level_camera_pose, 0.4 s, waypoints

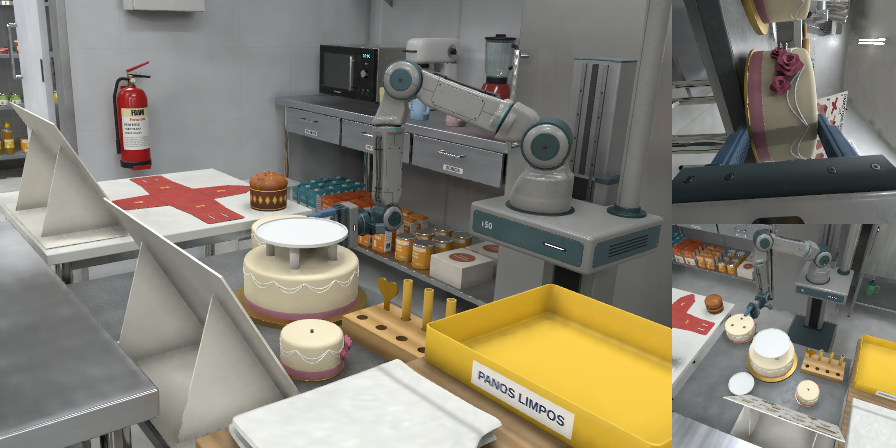R -45 506 1578, -84 5 -54, -3 -100 -4, 73. Base. Camera 557, 1 29 96, 100 -2 0
R489627645416505446497400496073 B500500500

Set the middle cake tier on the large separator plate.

R490590640442501418501400498063
